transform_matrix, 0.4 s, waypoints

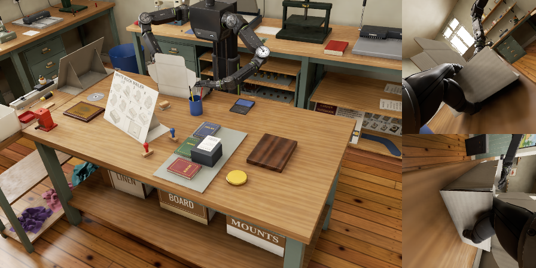R 522 -70 26, 65 9 -76, -18 98 -4, 5, tips 7 25 103, 17 43 104, 4 43 104, -11 48 101, -23 44 91. L 466 224 40, 21 -58 -79, -26 75 -61, 81, tips 13 -8 104, 20 -106 95, 3 -111 99, -12 -107 94, -28 -97 79. Base. Camera 2039 1519 1155, -62 -53 -58, -61 79 -7
right matrix: -0.739 -0.180 0.649 0.522 -0.161 0.983 0.089 -0.070 -0.654 -0.039 -0.755 0.026; gripper: 0.005; thumb: 0.007 0.025 0.103; index: 0.017 0.043 0.104; middle: 0.004 0.043 0.104; ring: -0.011 0.048 0.101; little: -0.023 0.044 0.091
left matrix: -0.945 -0.256 0.206 0.466 -0.328 0.746 -0.579 0.224 -0.006 -0.615 -0.789 0.040; gripper: 0.081; thumb: 0.013 -0.008 0.104; index: 0.020 -0.106 0.095; middle: 0.003 -0.111 0.099; ring: -0.012 -0.107 0.094; little: -0.028 -0.097 0.079
base: 0.000 0.000 0.000

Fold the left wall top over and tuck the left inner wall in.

right matrix: -0.724 -0.184 0.664 0.523 -0.161 0.982 0.097 -0.070 -0.670 -0.037 -0.741 0.021; gripper: 0.000; thumb: 0.007 0.038 0.099; index: 0.017 0.039 0.102; middle: 0.004 0.040 0.103; ring: -0.011 0.047 0.101
left matrix: -0.956 -0.223 0.191 0.474 -0.294 0.735 -0.611 0.185 -0.004 -0.640 -0.768 0.072; gripper: 0.078; thumb: 0.016 -0.006 0.104; index: 0.020 -0.106 0.094; middle: 0.004 -0.111 0.099; ring: -0.012 -0.107 0.095; little: -0.029 -0.101 0.075
